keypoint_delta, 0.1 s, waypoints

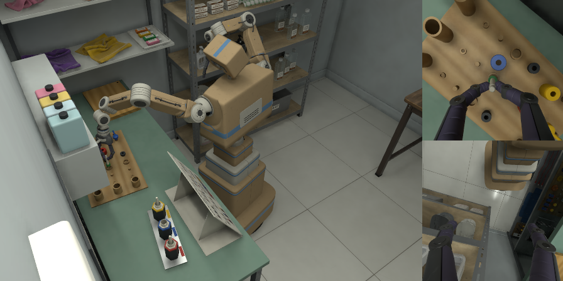R 0 1162 1891, 0 100 0, -68 0 -73, 126, tips 0 -74 146, 0 74 147. L -556 1309 1287, -7 98 -19, -95 0 32, 6, tips 0 11 145, 0 -11 146. Base. Camera 1400, 0 68 73, 100 1 0

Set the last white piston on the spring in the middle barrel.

R500500500500501500500500500i500500500 L537436453511501495501500503t500485493i500521490 B500500500
